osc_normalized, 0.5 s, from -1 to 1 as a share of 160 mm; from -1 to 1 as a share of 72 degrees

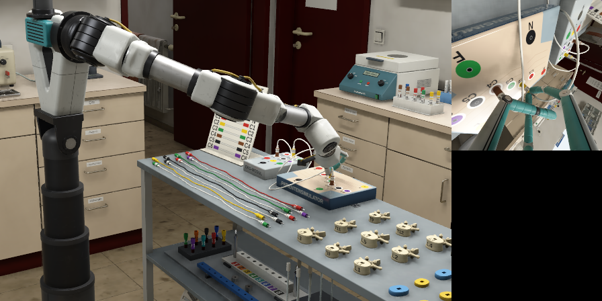R 757 -361 67, 66 47 -59, 47 35 81, 39, tips 0 54 154, 7 10 198, -7 9 198. Base. Camera -837 -1829 763, 60 75 -28, 79 -62 2

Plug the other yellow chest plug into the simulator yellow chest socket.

[-0.002, -0.001, 0.029, 0.000, 0.000, 0.000, 0.71, 0.000, 0.000, 0.000, 0.001, 0.017, 0.005, -0.001, 0.006, 0.006, 0.000, 0.000, 0.000]
